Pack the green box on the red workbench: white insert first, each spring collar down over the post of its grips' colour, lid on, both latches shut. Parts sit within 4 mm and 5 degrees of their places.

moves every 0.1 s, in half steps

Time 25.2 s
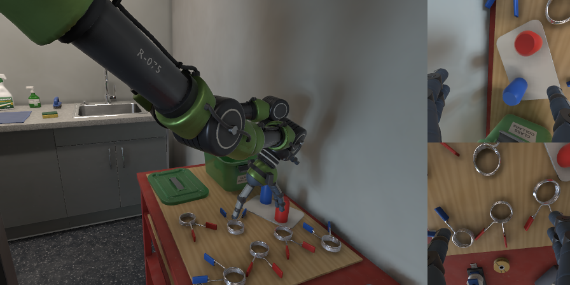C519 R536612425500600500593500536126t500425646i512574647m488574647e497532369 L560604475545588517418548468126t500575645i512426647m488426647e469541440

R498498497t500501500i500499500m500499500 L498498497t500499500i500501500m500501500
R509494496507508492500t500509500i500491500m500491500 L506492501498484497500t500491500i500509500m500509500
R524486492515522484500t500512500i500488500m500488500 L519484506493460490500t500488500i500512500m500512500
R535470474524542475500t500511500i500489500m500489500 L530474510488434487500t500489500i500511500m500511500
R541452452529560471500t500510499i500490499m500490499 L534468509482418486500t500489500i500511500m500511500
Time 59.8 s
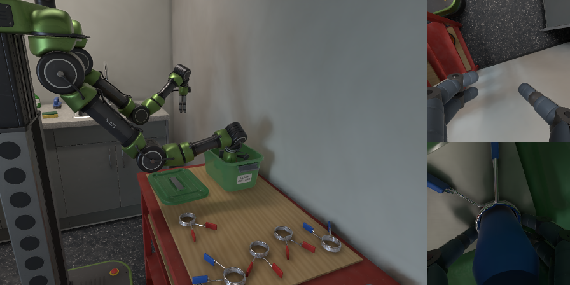C519 R519640526493599492509492401051t500466645i512538647m488531646e445594481 L458594666500600499501501600053t500536646i512465647m488465647e403588604

Rt500499500i500501500m500501500
Rt500498500i500502500m500502500
Rt500496500i500504500m500504500
hold
Ri500502500
Rt500497500i500499500
R499496498t500497500i500497500
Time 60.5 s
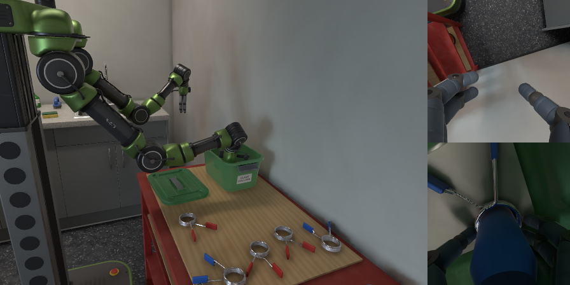C519 R519640526493599492509492401057t500464645i512541647m488535646e445594481 L458594666500600499501501600053t500536646i512465647m488465647e403588604

R499466498
R499430498t500497501
R499384498m500503500
R496352498
R495332496
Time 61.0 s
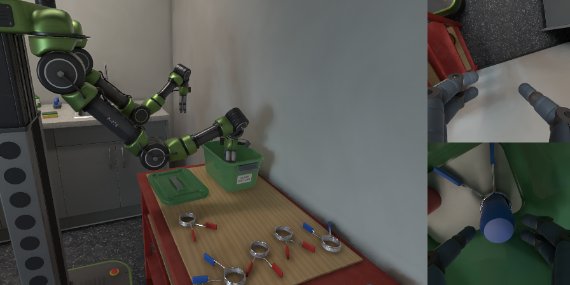C519 R519622526493599492509492401060t500460645i512538647m488537646e447592482 L458594666500600499501501600053t500536646i512465647m488465647e403588604

R496332488502502499500t500501500
R491368447504510492500
R483414400508518487500
R475464359510526480500
R470494335510532480500
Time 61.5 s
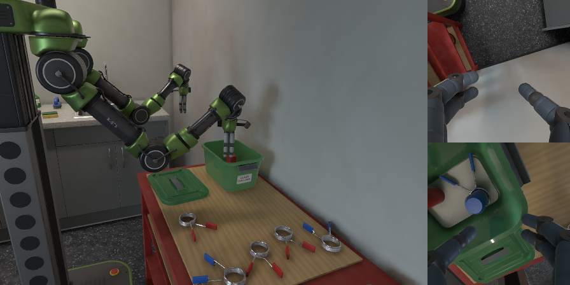C519 R517601511501600496499496400060t500461645i512538647m488538646e449592477 L458594666500600499501501600053t500536646i512465647m488465647e403588604

R466512326509534481500
R463518326506536485500
R461520327504538489500
R460520328504540492500
R457520328502542493500
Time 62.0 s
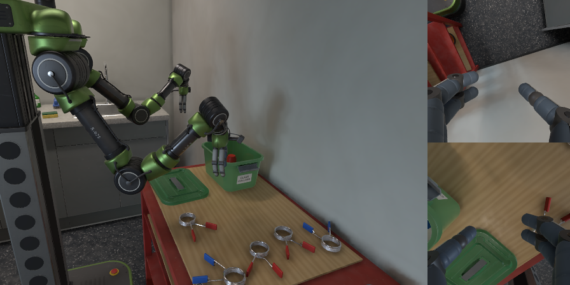C519 R510605477510600500473502404060t500461645i512538647m488538646e435604460 L458594666500600499501501600053t500536646i512465647m488465647e403588604

R453522329502542496500
R452526331501544502500
R452534339502542506500
R462544371501534514500
R472550409501524519500
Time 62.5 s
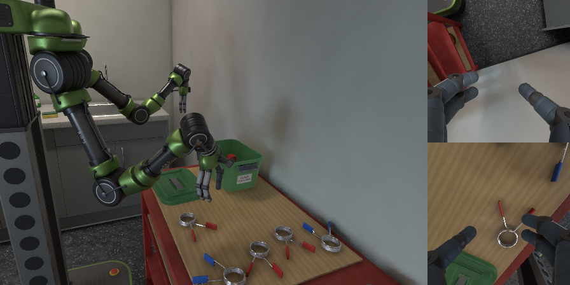C519 R501611446507600499448503415060t500461645i512538647m488538646e423609450 L458593665500600499501501600053t500536646i512465647m488465647e403588604

R485540449501514519500
R492522476
hold
hold
hold
hold
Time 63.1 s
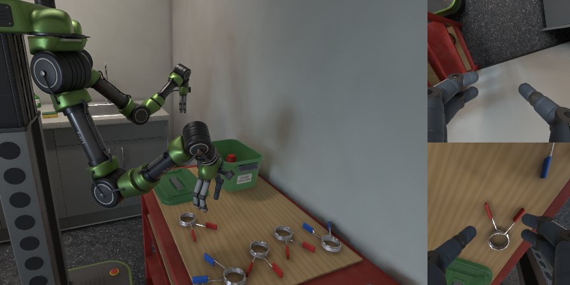C519 R500616442500600500444500417060t500461645i512538647m488538646e422609448 L458593666500600499501501600053t500536646i512465647m488465647e403588604

hold
B494507504
B484518509
B477526513
B477527514
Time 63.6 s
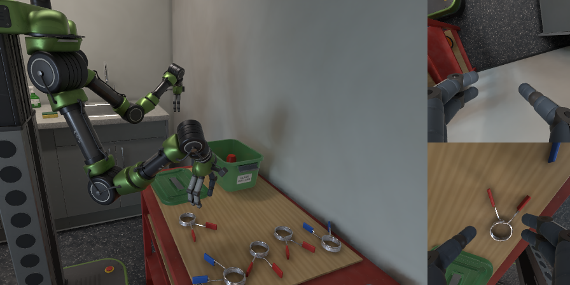C519 R493616450500600500446500416060t500461645i512538647m488538646e416609454 L445593673500600500499500600053t500536646i512465647m488465647e394588609

B483519511
hold
hold
hold
hold
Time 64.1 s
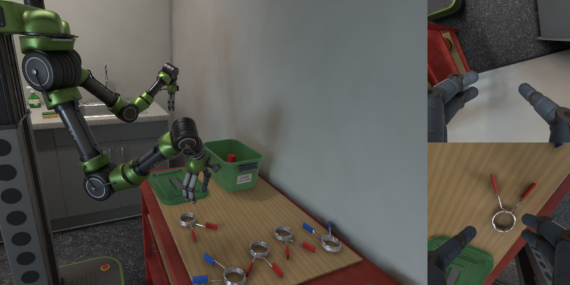C519 R491617454499600500448500415060t500461645i512538647m488538646e412609458 L441594676499600500497500600053t500536646i512465647m488465647e386588613

hold
hold
hold
hold
hold
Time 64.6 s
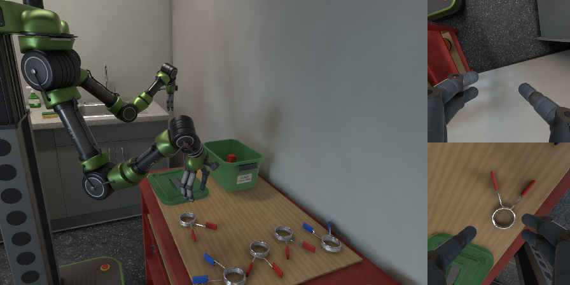C519 R489615455500600500448500415060t500461645i512538647m488538646e412609458 L438594677500600499497501600053t500536646i512465647m488465647e386588613

hold
hold
hold
hold
R488520504t500497500i500502500m500503500
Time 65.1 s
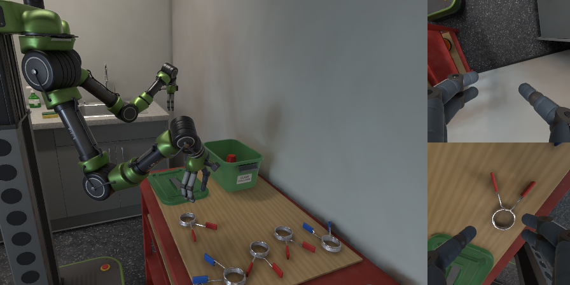C519 R489615455500600500448500415060t500461645i512538647m488538646e412609458 L439593677500600499497501600053t500536646i512465647m488465647e386588613

R478542507t500494500i500506500m500506500
R466568511
R457580512i500504500
R460584513
R467580509
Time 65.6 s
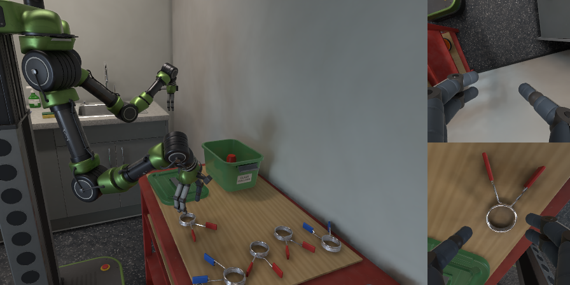C519 R483629457500600500448500415071t500455645i512544647m488543646e401613461 L439593677500600499497501600053t500536646i512465647m488465647e386588613

R479570505
R488560504
R496550501
R497544500
R497528500
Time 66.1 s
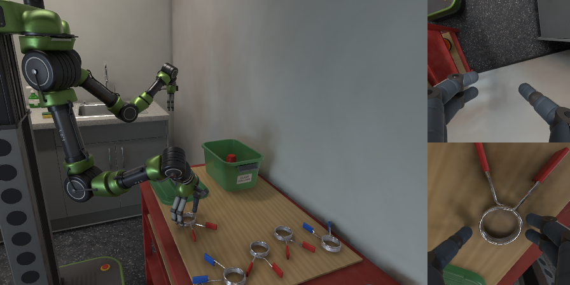C519 R481641458500600500448500415071t500455645i512544647m488543646e394614463 L439594677500600499497501600053t500536646i512465647m488465647e386588613

R496516498
hold
hold
hold
R500498500
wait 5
Rt500505500i500495500m500495500
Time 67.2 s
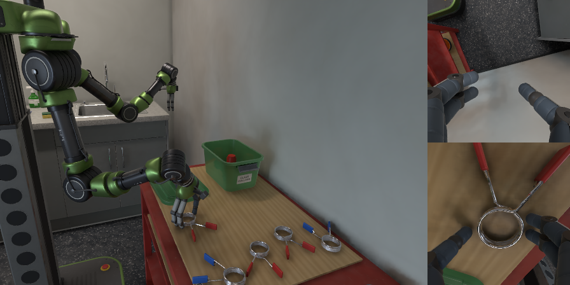C519 R481642458500600500448500415071t500455645i512544647m488543646e393615463 L439594677500600499497501600053t500536646i512465647m488465647e386588613

hold
Rt500505500i500495500m500495500
Rt500505500i500495500m500495500
Rt500505500i500495500m500495500
Rt500505500i500495500m500495500
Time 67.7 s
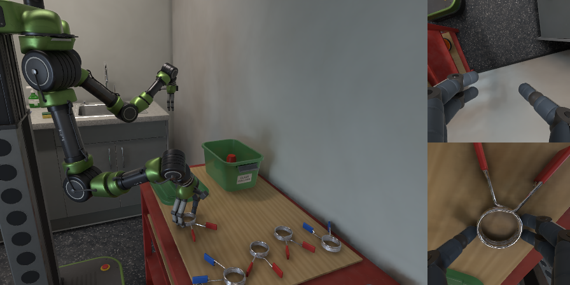C519 R481642458500600500448500415055t500463646i512536647m488535646e393615463 L439593677500600499497501600053t500536646i512465647m488465647e386588613

Rt500505500i500495500m500495500
Rt500499500i500500499m500495500
Rt500509498i500493499m500494499
Rt500519495i500486497m500488497
Rt500527492i500480496m500482496
R498498501
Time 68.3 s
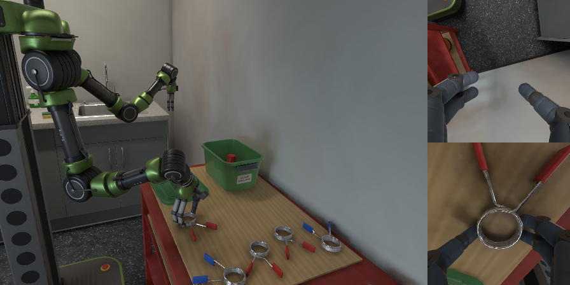C519 R481642458500600500448500415051t500466644i512535646m488533646e393615463 L439594677500600499497501600053t500536646i512465647m488465647e386588613

R498488501t500525493i500479495m500480495
R498466501
R499450498
R499440498
R499448498
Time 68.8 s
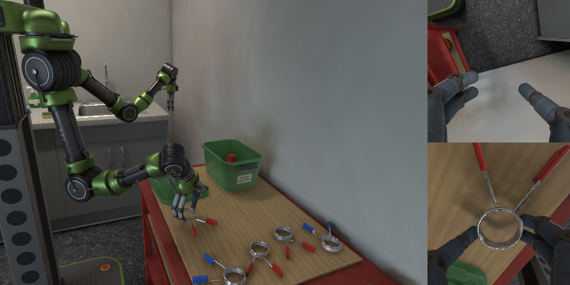C519 R481636458500600500448500415051t500466644i512535646m488533646e395614463 L439593677500600499497501600053t500536646i512465647m488465647e386588613

hold
hold
hold
hold
hold
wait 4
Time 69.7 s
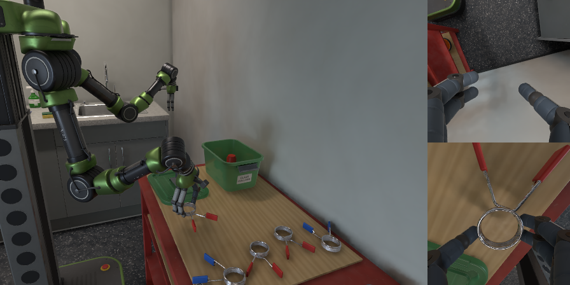C519 R481632458500600500448500415051t500466644i512535646m488533646e397614462 L439593677500600499497501600053t500536646i512465647m488465647e386588613

R516490501488484487500
R535482507475464476500
R560468518459442465500
R579456529451426457500
R593444541445416453500
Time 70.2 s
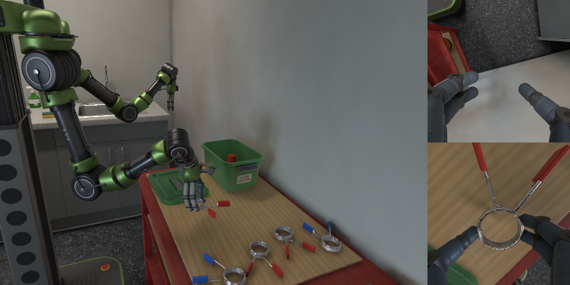C519 R491627460521596482475487404051t500466644i512535646m488533646e399613463 L439593677500600499497501600053t500536646i512465647m488465647e386588613

R598436552444412452500
R599426563444412452500
R599422573444412454500
R595418584445412456500
R590416595445414459500
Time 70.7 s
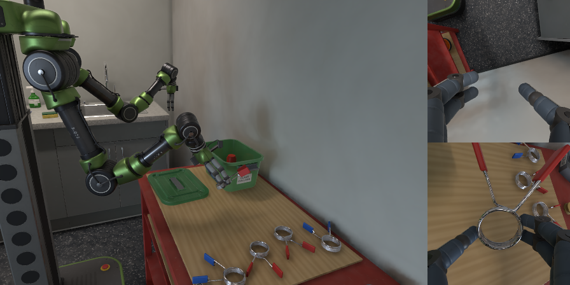C519 R512613473563573474523451416051t500466644i512535646m488533646e408611468 L439593677500600499497501600053t500536646i512465647m488465647e386588613

R582416604447414462500
R577416610448416464500
R567420614448418467500
R561424619446418468500
R552430621446420471500
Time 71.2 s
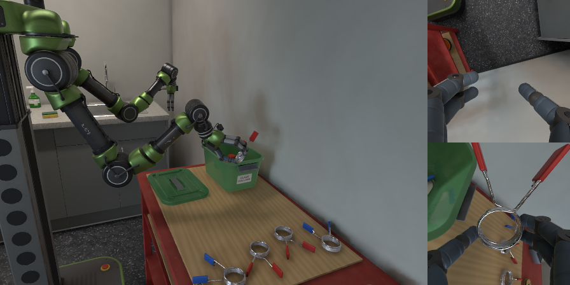C519 R528596496587549496544419461051t500466644i512535646m488533646e418606475 L439594677500600499497501600053t500536646i512465647m488465647e386588613

R543434622445422473500
R536440623446424478500
R531446622445424479500
R524452619444424482500
R518458618444424484500
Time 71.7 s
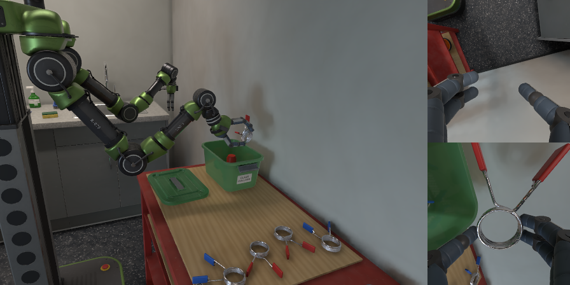C519 R536585521588540526537409518051t500466644i512535646m488533646e428600485 L439594677500600499497501600053t500536646i512465647m488465647e386588613

R510464614442424488500
R506470612438424491500
R500476607435424493500
R495480601435422496500
R489486593431422501500
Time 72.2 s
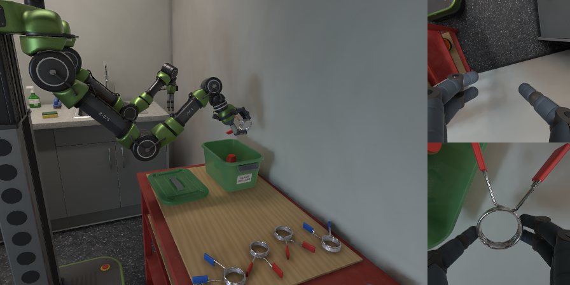C519 R537581544569553549509427567051t500466644i512535646m488533646e436590496 L439594677500600499497501600053t500536646i512465647m488465647e386588613

R485490584429422505500
R481494571426422510500
R477494559424422514500
R472492543423422520500
R470488530422424526500
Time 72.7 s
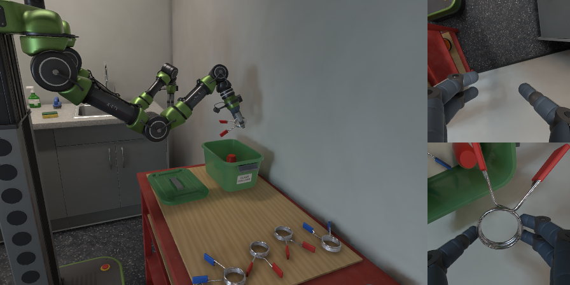C519 R533581557541580545474463589051t500466644i512535646m488533646e443576508 L439594677500600499497501600053t500536646i512465647m488465647e386588613

R466482515421426531500
R465476503422430536500
R467470492429440535500
R470468487439450532500
R479476485459468523500
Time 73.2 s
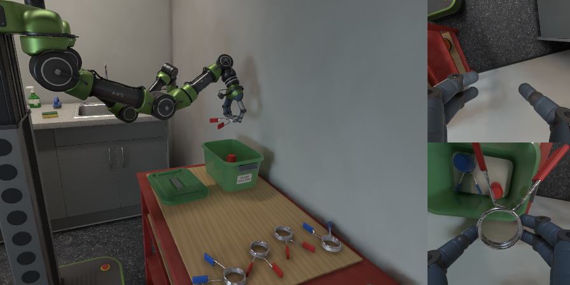C519 R526577557504600505436499577051t500466644i512535646m488533646e448557519 L439594677500600499497501600053t500536646i512465647m488465647e386588613

hold
hold
R496496495
hold
hold
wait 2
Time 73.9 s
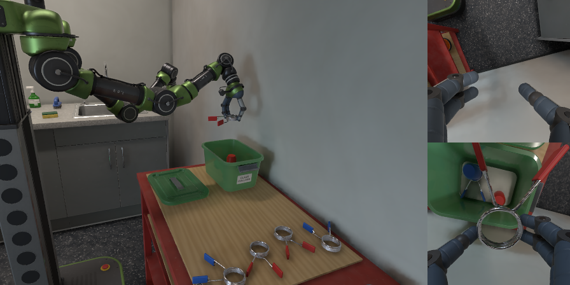C519 R525575556501600500433501574051t500466644i512535646m488533646e449553521 L439594677500600499497501600053t500536646i512465647m488465647e386588613

R496498495
hold
hold
Rt500524494m500479495
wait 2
R499502496 L498502497
R499514496e504508499 L499514496e503514500
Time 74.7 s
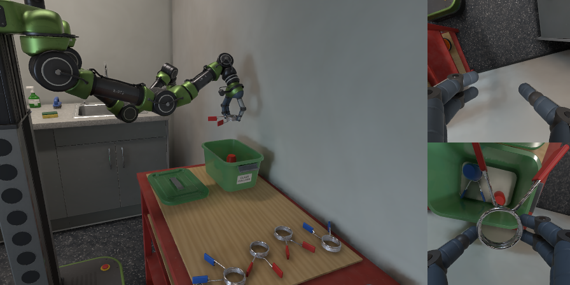C519 R525576556501600500433501574051t500466644i512535646m488533646e449554521 L439594677500600499497501600053t500536646i512465647m488465647e386588613

R499532496e503526500 L499532496e503532500
R498552497e503544500 L500550497e503548500
R498564497e502554499 L499564498e499558498
R498564497e502556499 L499564498e499558498
R498558497e502552499 L498558497e500556500
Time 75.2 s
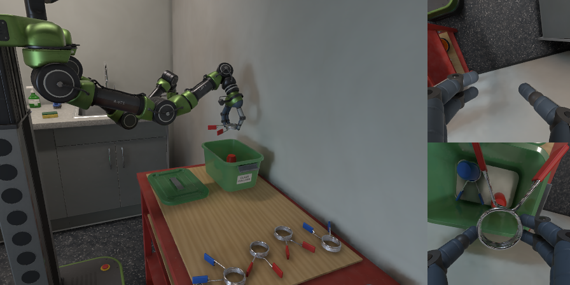C519 R525587556501600500433501574051t500466644i512535646m488533646e448563521 L439605677500600499497501600053t500536646i512465647m488465647e385597613

R498554497e503548500 L498552497e503554500
R498550497e503546500 L498548497e504552502
R498540497e506542501 L498540497e506548505
hold
hold
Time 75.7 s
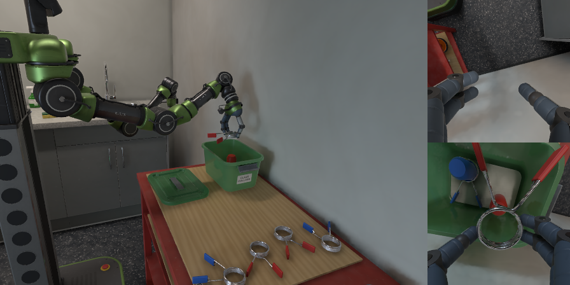C519 R525595556501600500433501574051t500466644i512535646m488533646e449573521 L439613677500600499497501600053t500536646i512465647m488465647e386607613

hold
hold
hold
hold
R499504496
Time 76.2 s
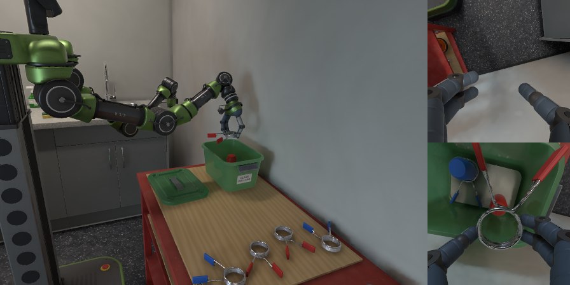C519 R525595556501600500433501574051t500466644i512535646m488533646e449573521 L439613677500600499497501600053t500536646i512465647m488465647e386608613

R500526497
R503556498501500502500
R504586499500502503500
R507602500
R506600501 L500498497
